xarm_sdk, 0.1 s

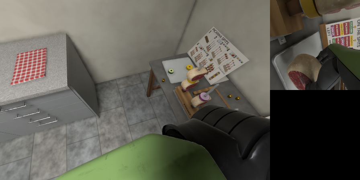R -54 -485 113, -66 1 -76, 7 -100 -7, 47, tips 17 14 124, 21 77 125, 4 77 126, -13 76 121. Base. Camera 110 -28 894, 46 -20 -87, -40 -92 0
arm.set_servo_cartesian([-54.5, -485.1, 112.5, -174.8, 40.7, 7.3])
arm.set_gripper_position(420)
arm.move_thumb(16.6, 14.5, 124.4)
arm.move_index(20.9, 77.1, 125.4)
arm.move_middle(3.8, 76.8, 125.6)
arm.move_ring(-12.6, 75.9, 121.5)
base.move(0.0, 0.0, 0.0)

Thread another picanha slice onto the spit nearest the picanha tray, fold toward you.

arm.set_servo_cartesian([-21.2, -432.3, 118.9, -167.2, 40.8, 13.9])
arm.set_gripper_position(292)
arm.move_thumb(14.9, 26.9, 122.5)
arm.move_index(21.1, 69.4, 124.4)
arm.move_middle(3.8, 72.0, 124.4)
arm.move_ring(-12.6, 74.9, 121.4)
